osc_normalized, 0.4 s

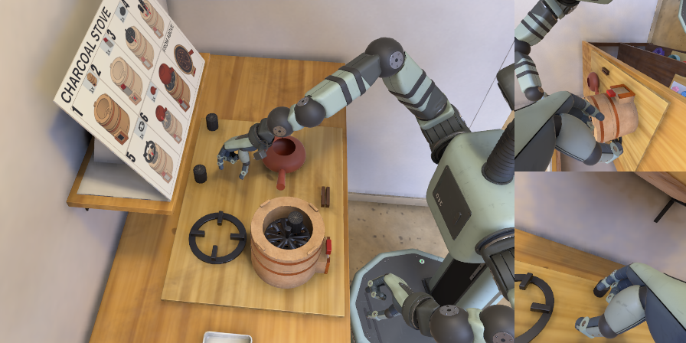R 643 -173 148, 23 29 -93, 78 -63 -1, 31, tips 12 10 105, 12 70 105, 5 36 62, -8 34 55. L 409 232 192, 60 -14 -78, 23 97 0, 25, tips 12 -14 104, 13 -65 105, 5 -37 62, -9 -34 56. Base. Camera 694 575 1128, -9 -60 -80, -99 15 0

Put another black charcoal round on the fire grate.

[0.340, -0.440, -0.328, 0.058, -0.046, 0.074, 0.23, 0.000, 0.000, 0.000, 0.000, 0.000, 0.000, 0.000, 0.000, 0.000, 0.000, 0.000, 0.000, 0.000, 0.000, 0.000, 0.000, 0.000, 0.000, 0.39, 0.000, 0.000, 0.000, 0.000, 0.000, 0.000, 0.000, 0.000, 0.000, 0.000, 0.000, 0.000, 0.000, 0.000, 0.000]
